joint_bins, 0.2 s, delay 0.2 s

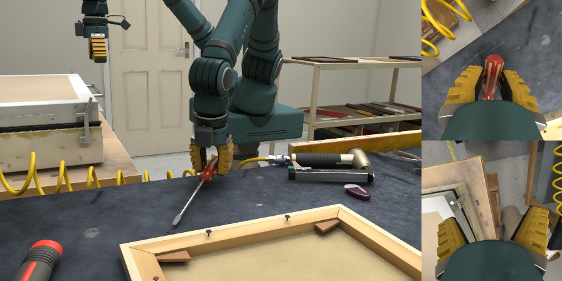R joints -30 47 5 72 -21 74 42, 564 99 227, 0 0 -100, 0 100 0, 87. L joints 44 30 -4 92 -13 53 10, 394 569 40, -9 -12 -99, -76 64 -1, 27. Torso joints 104. Camera 702 1289 323, -37 -89 -28, -92 38 2

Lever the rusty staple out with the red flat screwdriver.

128 128 128 128 128 128 128 254 127 128 126 133 126 119 130 56 128
